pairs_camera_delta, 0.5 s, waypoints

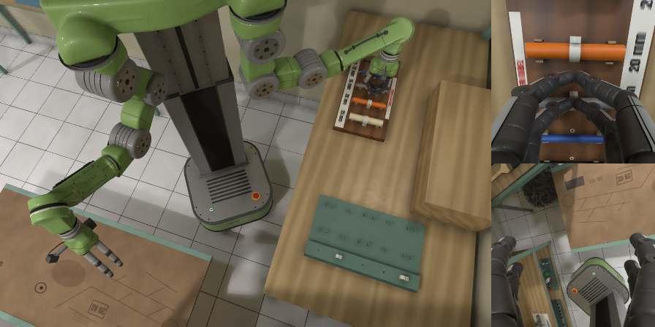R -438 274 960, 13 66 74, -82 -35 45, 126, tips 18 -74 147, 18 74 147, -18 74 147, -18 -74 147. L 488 -283 1228, 2 53 85, -94 -27 19, 0, tips 18 7 146, 18 -6 147, -18 -6 146, -18 7 146. Base. Camera 1094, -7 -41 -91

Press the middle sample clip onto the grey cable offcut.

R: position x=+0 y=+0 z=+0 rotation rx=+0.1 ry=+0.1 rz=-0.1 thumb thumb_x=+0 thumb_y=+0 thumb_z=+0 index index_x=+0 index_y=+0 index_z=+0 middle middle_x=+0 middle_y=+0 middle_z=+0 ring ring_x=+0 ring_y=+0 ring_z=+0 | L: position x=+0 y=+0 z=-1 rotation rx=-0.7 ry=+0.1 rz=+0.2 thumb thumb_x=+0 thumb_y=-2 thumb_z=-1 index index_x=+0 index_y=+4 index_z=-2 middle middle_x=+0 middle_y=+4 middle_z=-1 ring ring_x=+0 ring_y=-3 ring_z=-1 | base forward=+0 left=+0 turn_left=+0.0
